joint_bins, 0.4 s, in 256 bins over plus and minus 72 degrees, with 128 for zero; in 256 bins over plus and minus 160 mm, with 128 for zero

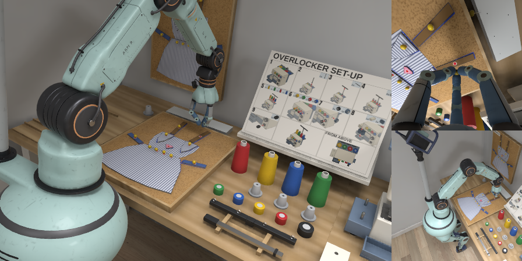R joints 8 33 96 2 43 54, 505 -70 62, 0 0 -100, 46 -89 0, 6, tips 0 -11 146, 9 5 146, -9 5 146. Torso joints 262. Base. Camera -525 -574 668, 78 40 -49, 50 -86 9

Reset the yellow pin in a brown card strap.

128 128 127 129 129 55 0 128 128 128 128 128 128 128 128 128 128 128 128 128
